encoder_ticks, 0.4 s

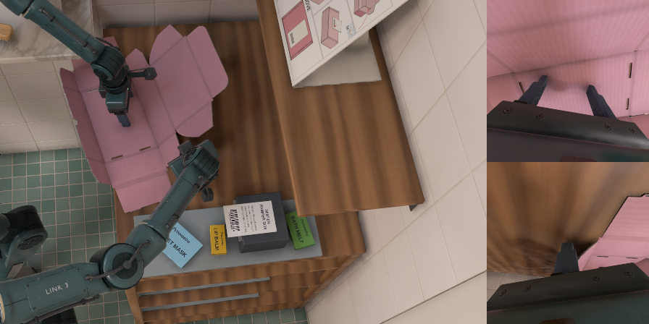R joints 64 3 -74 40 87 -60 106, 595 31 786, 7 49 -87, -98 -14 -16, 0. L joints 89 38 -123 87 88 -49 24, 510 221 776, 13 -6 -99, -44 -90 0, 76. Torso joints 384. Base. Camera 316 -525 2156, 27 32 -91, 90 -43 11
2780,2083,1209,2499,3037,1364,3254,0,3066,2484,645,3037,3047,1491,2326,76,384,0,0,2048

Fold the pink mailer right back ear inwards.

2749,2200,1173,2761,2985,1446,3366,0,3050,2482,646,3022,3054,1503,2302,76,383,0,0,2048
